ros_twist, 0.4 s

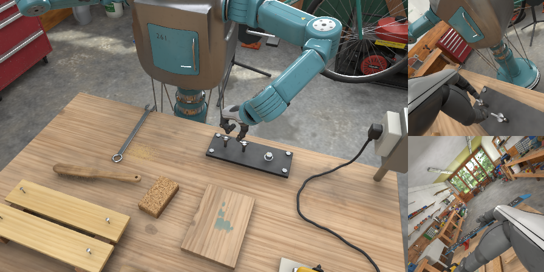R 449 -11 1339, 33 93 -14, 93 -35 -10, 96, tips 15 -12 123, 21 106 124, 4 106 125. L 440 321 938, 0 0 -100, 43 90 0, 15, tips 15 -26 124, 16 -68 125, 7 -43 74. Camera 1059 448 1609, -64 -23 -74, -34 94 0

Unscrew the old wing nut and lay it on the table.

right_twist: {linear: {x: 0.000, y: 0.000, z: 0.000}, angular: {x: 0.00, y: 0.00, z: 0.00}}
right_gripper: {position: 0.096}
right_thumb: {thumb_x: 0.000, thumb_y: 0.000, thumb_z: 0.000}
right_index: {index_x: 0.000, index_y: 0.000, index_z: 0.000}
right_middle: {middle_x: 0.000, middle_y: 0.000, middle_z: 0.000}
left_twist: {linear: {x: 0.001, y: -0.038, z: -0.002}, angular: {x: 0.01, y: 0.01, z: -1.51}}
left_gripper: {position: 0.015}
left_thumb: {thumb_x: 0.000, thumb_y: 0.000, thumb_z: 0.000}
left_index: {index_x: 0.000, index_y: 0.000, index_z: 0.000}
left_middle: {middle_x: 0.000, middle_y: 0.000, middle_z: 0.000}
